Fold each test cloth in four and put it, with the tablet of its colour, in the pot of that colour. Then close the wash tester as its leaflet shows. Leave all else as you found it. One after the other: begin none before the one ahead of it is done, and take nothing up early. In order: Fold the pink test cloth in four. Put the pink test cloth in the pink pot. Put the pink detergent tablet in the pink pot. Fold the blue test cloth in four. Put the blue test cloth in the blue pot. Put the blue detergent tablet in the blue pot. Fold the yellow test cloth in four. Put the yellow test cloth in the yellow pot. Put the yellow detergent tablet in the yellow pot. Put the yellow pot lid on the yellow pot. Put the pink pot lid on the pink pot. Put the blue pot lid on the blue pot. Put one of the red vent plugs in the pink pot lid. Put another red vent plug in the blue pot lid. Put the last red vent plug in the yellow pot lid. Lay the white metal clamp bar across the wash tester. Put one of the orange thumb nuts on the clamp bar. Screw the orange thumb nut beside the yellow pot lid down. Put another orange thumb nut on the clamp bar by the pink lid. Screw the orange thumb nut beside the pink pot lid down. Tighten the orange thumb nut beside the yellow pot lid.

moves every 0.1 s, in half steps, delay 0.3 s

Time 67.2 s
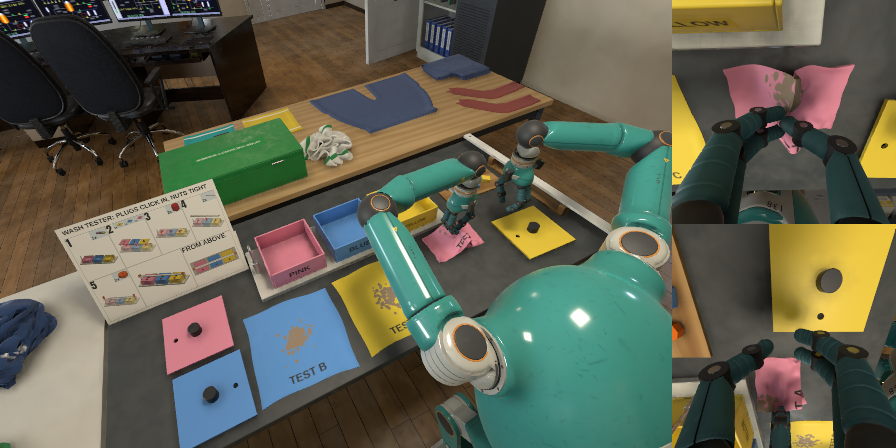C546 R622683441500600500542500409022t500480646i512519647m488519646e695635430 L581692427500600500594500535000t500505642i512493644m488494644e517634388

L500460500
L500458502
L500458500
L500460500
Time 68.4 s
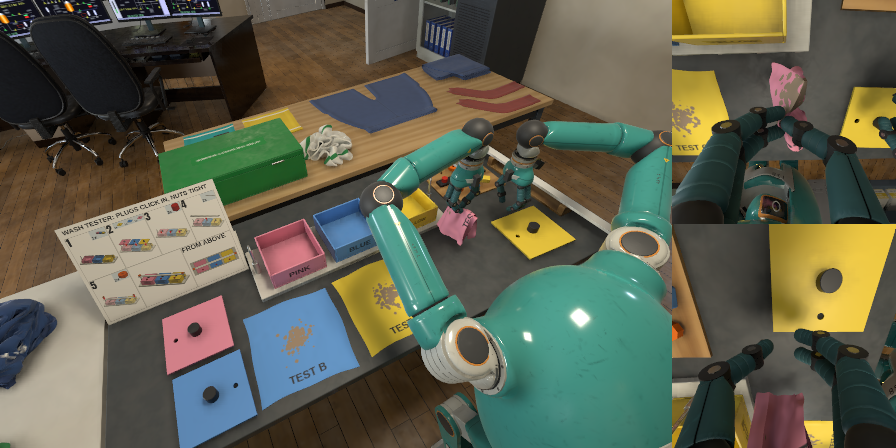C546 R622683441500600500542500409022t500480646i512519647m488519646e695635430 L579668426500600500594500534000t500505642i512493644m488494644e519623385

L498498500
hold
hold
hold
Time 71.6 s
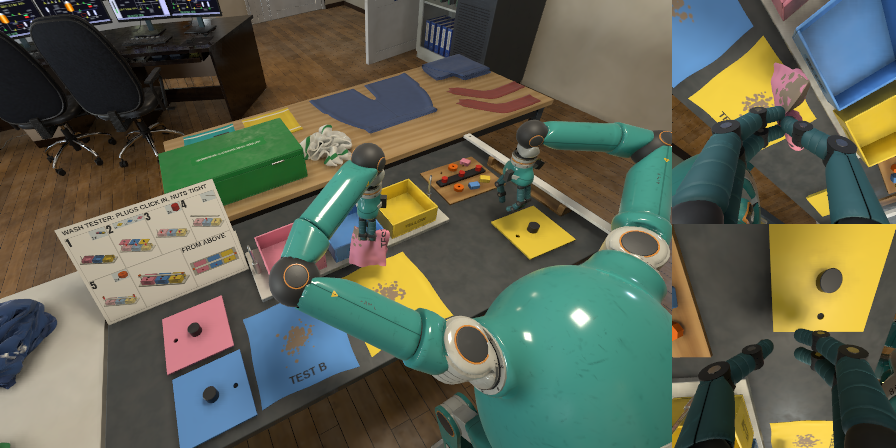C546 R622683441500600500542500409022t500480646i512519647m488519646e695635430 L510663399500600503518497598000t500505642i512493644m488495644e474624334

L439502483502474500500
L439502483502474500500i500523487
L437504483504476500500
L437504485504476500500
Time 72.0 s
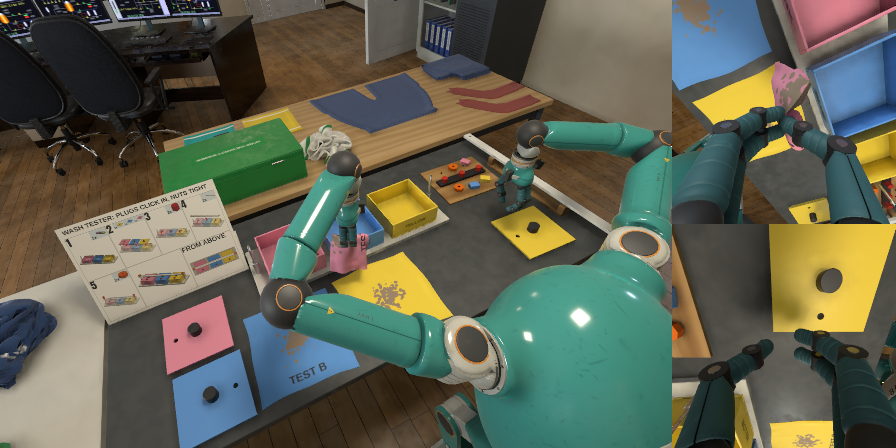C546 R622683441500600500542500409022t500480646i512519647m488519646e695635430 L497663396499600504500496600000t500505642i512493644m488495644e472627325

L439504485502474502500
L437504485502474502500
L439504485502476500500
L443504487502478500500
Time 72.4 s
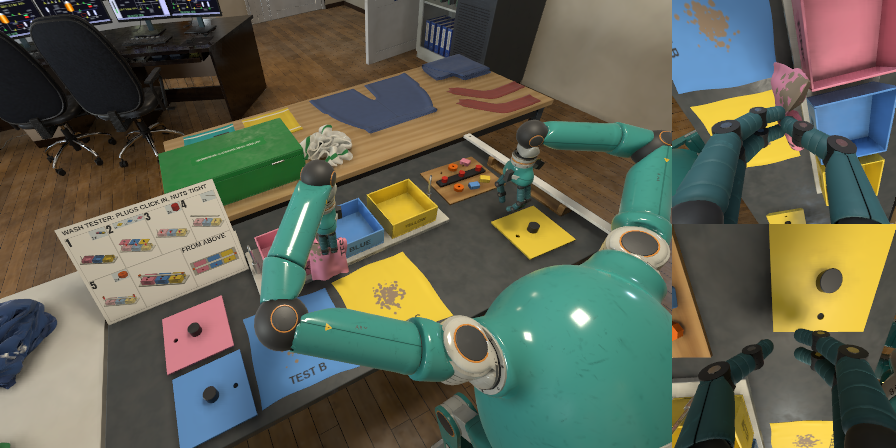C546 R622683441500600500542500409022t500480646i512519647m488519646e695635430 L483664392498600507481493598000t500505642i512493644m488495644e470629318

L452504490502482500500
L466502492502486502500
L480500495502492502500
L492500498
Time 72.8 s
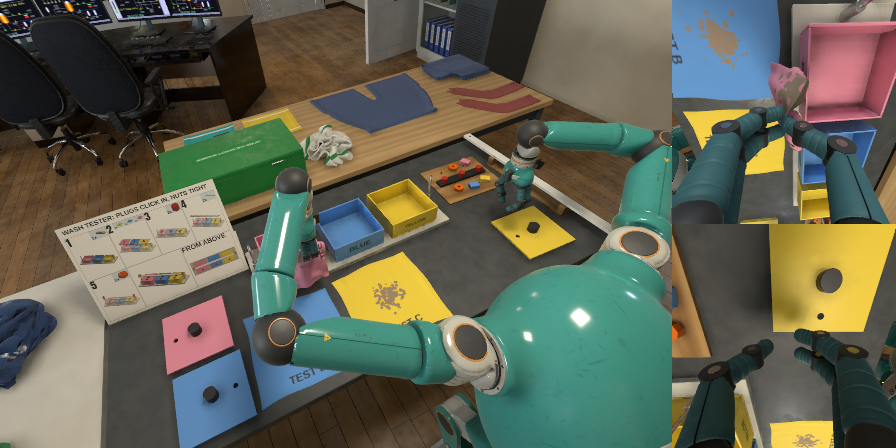C546 R622683441500600500542500409022t500480646i512519647m488519646e695635430 L470665389497600507464492593000t500505642i512493644m488495644e470630314

L498500500500498500500
hold
hold
L500500500
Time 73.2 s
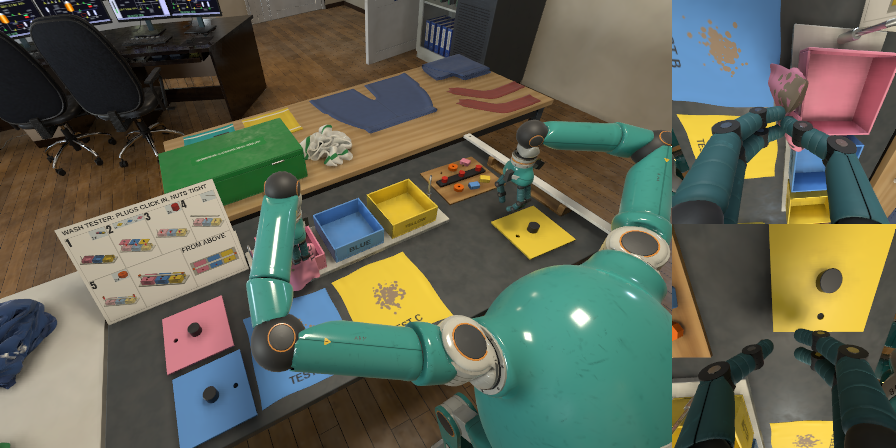C546 R622683441500600500542500409022t500480646i512519647m488519646e695635430 L466665388496600508459491591000t500505642i512493644m488495644e470631313

hold
L500500502
L498500504
L496500510
L493502516502500500500
L491502522e503490512
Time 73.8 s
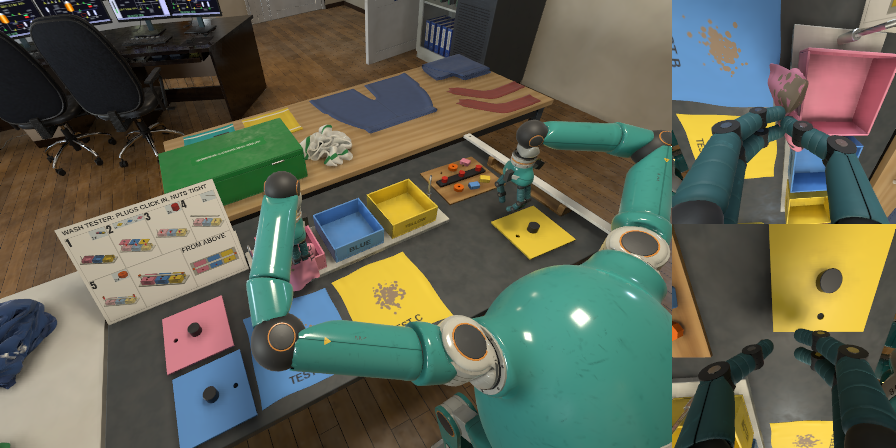C546 R622683441500600500542500409022t500480646i512519647m488519646e695635430 L466665389496600508459491591000t500505642i512493644m488495644e470631313

L489502523504500502500e503490514
L489502527e501498518
L489506527504500502500
L489506527504500502500
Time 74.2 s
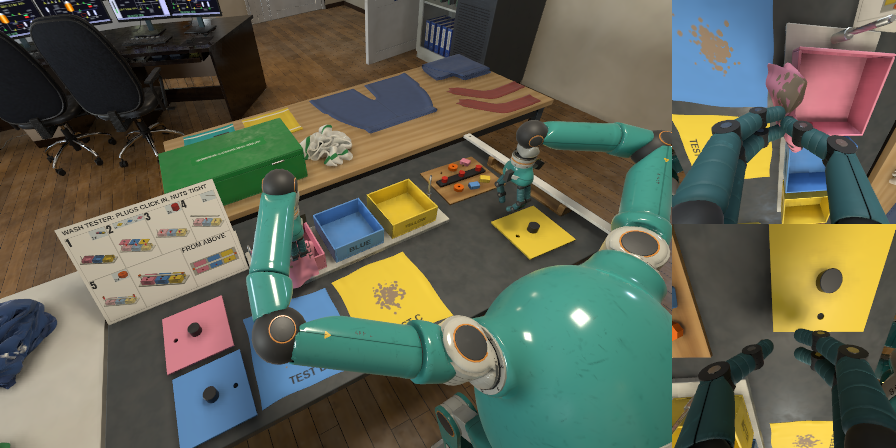C546 R622683441500600500542500409022t500480646i512519647m488519646e695635430 L464666393496599510459489590000t500505642i512493644m488495644e470629316

L489508525504500502500
L489508525
L489508525504500502500
L489510525
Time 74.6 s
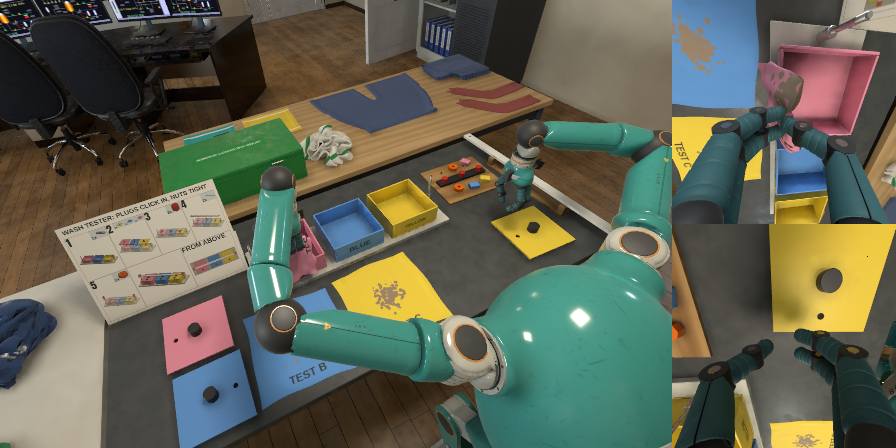C546 R622683441500600500542500409022t500480646i512519647m488519646e695635430 L461667399494599512459487590000t500505642i512493644m488495644e470630320

L489510523504500502500
L489510523504500502500
L489510523504500500500
L491512522504500500500
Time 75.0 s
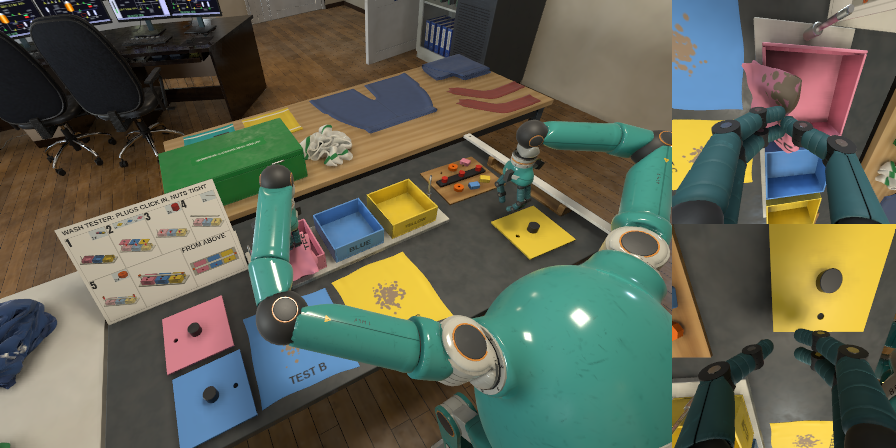C546 R622683441500600500542500409022t500480646i512519647m488519646e695635430 L459669405493599514459484590000t500505642i512493644m488495644e470630324

L491514522504500502500
L489514522506500504500
L489516520506500502500
L491518520506500502500
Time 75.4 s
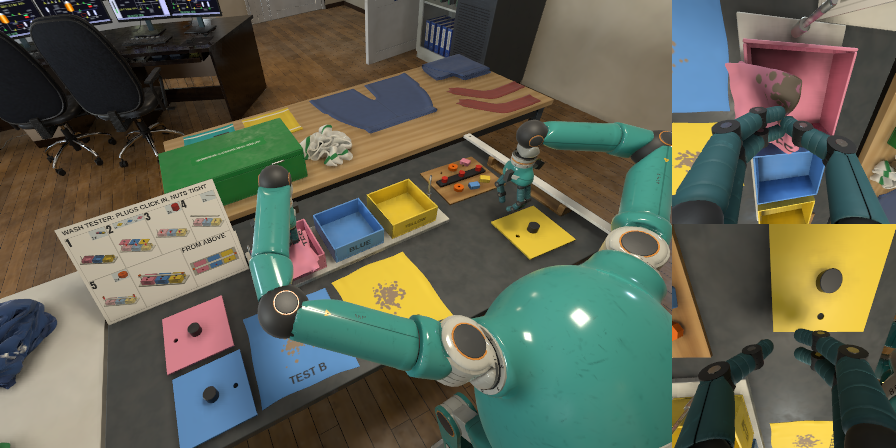C546 R622683441500600500542500409022t500480646i512519647m488519646e695635430 L457672410492598517460481590000t500505642i512493644m488495644e470631328

L491522520
L493522520504500502500
L491522520506500502500
L491522518
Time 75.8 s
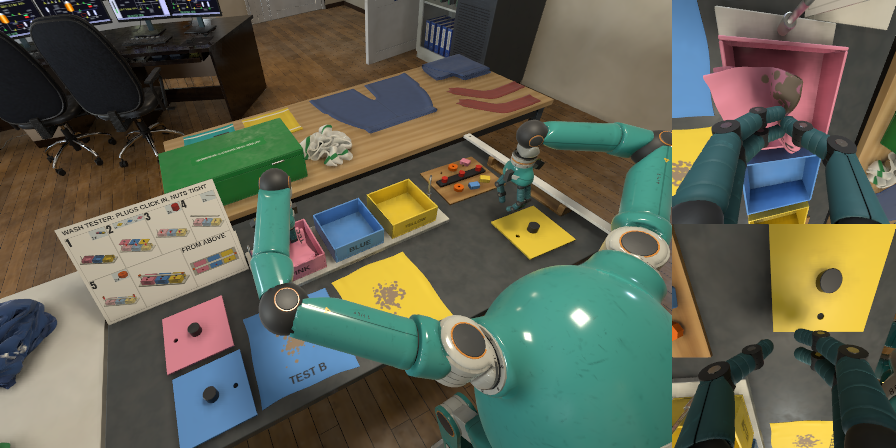C546 R622683441500600500542500409022t500480646i512519647m488519646e695635430 L454676414491597520460478589000t500505642i512493644m488495644e470633330

L491522518504500502500
L493522520
L491522520
L491520518
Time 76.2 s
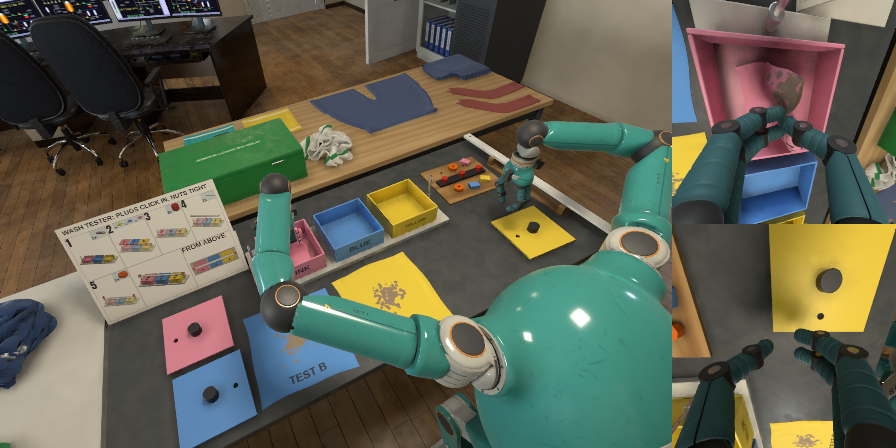C546 R622683441500600500542500409022t500480646i512519647m488519646e695635430 L453680418489597524460474588000t500505642i512493644m488495644e470634332

L491522518
L493524518
L493524516
L493524514
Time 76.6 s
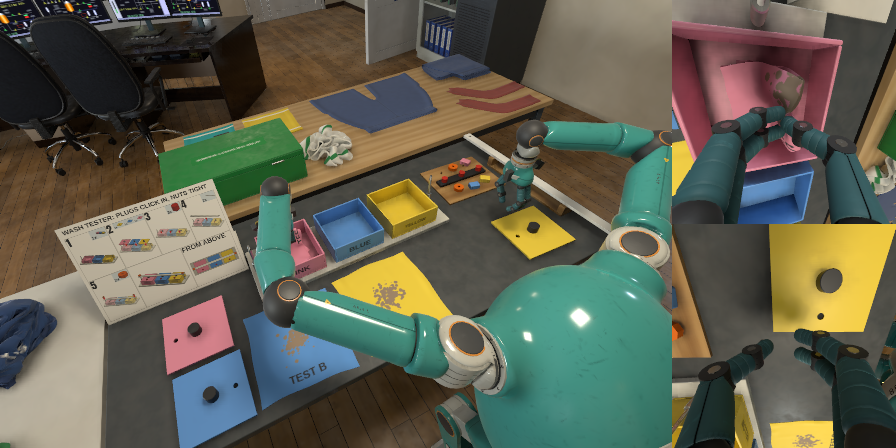C546 R622683441500600500542500409022t500480646i512519647m488519646e695635430 L451685423489597524461474588000t500505642i512493644m488495644e470636336

L493526512
L496524510
L498524508
L498520508
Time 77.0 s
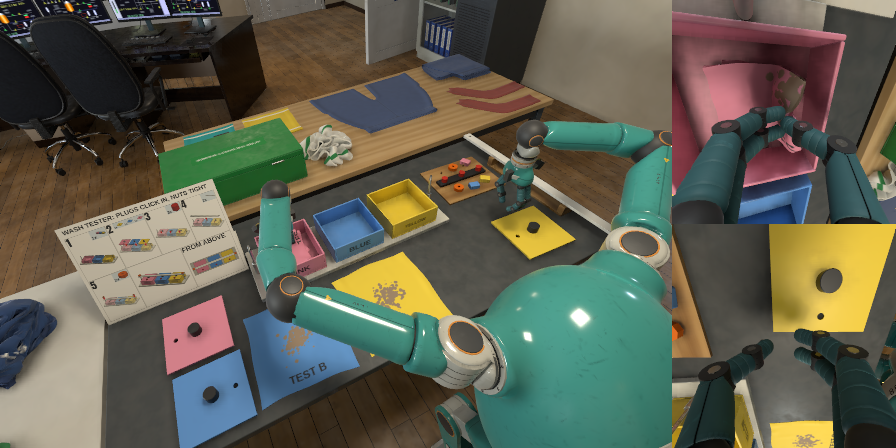C546 R622683441500600500542500409022t500480646i512519647m488519646e695635430 L449691426489596524460474588000t500505642i512493644m488495644e471639339

L498512504
L498506502
hold
L500502500
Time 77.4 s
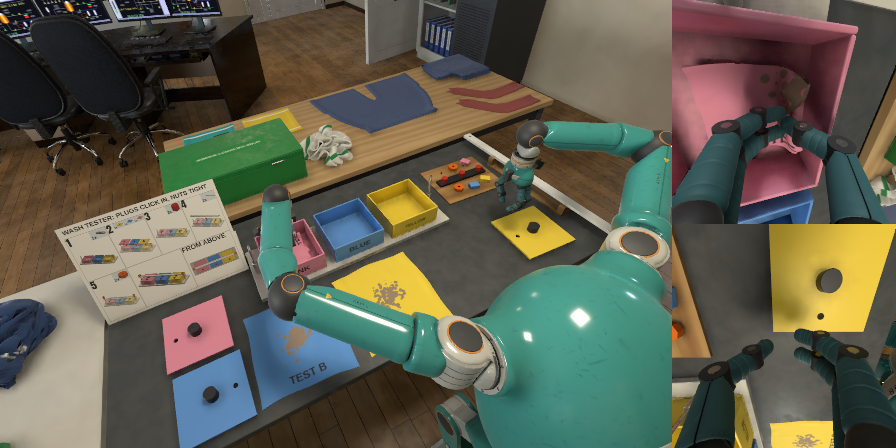C546 R622683441500600500542500409022t500480646i512519647m488519646e695635430 L449695427489596524461474588000t500505642i512493644m488495644e471640340

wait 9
L500500498t500476484i500521489m500520489
L502502496t500488494i500510496m500509496
L502502496t500504502i500497501m500496501
L502500496t500511504i500492503m500490502e500492498
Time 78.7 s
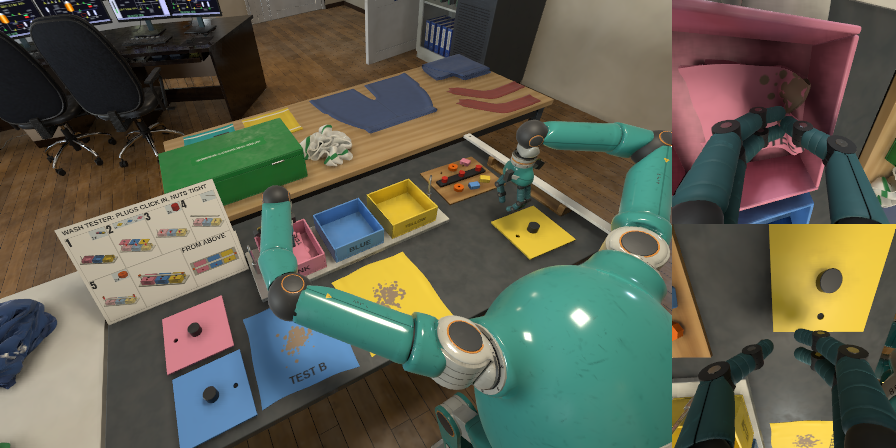C546 R622683441500600500542500409022t500480646i512519647m488519646e695635430 L449695427489596524461474588000t500505642i512493644m488495644e471641340

L502500496t500515503i500488502m500487501
L502498496t500510502i500492502m500492501
L500496496t500506500i500495500m500495500
L500494498t500501500i500498500
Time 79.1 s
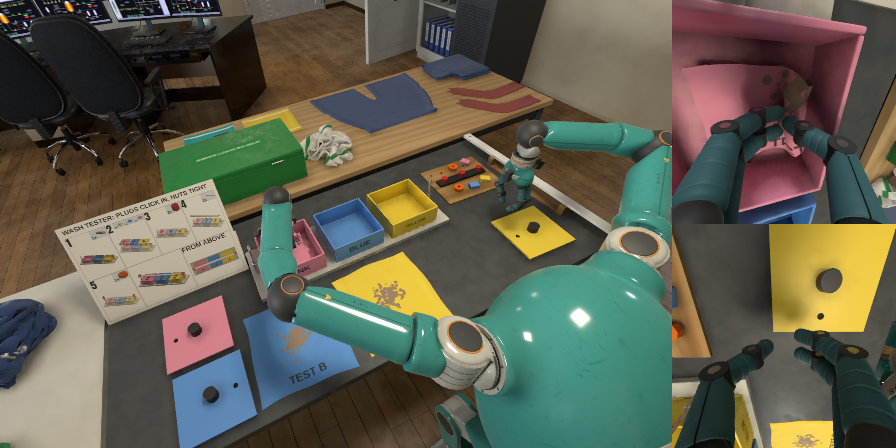C546 R622683441500600500542500409022t500480646i512519647m488519646e695635430 L449695426489596524460474588005t500511645i512489646m488489646e471639339

Lm500499500
L502496500
L500492500
L500488500
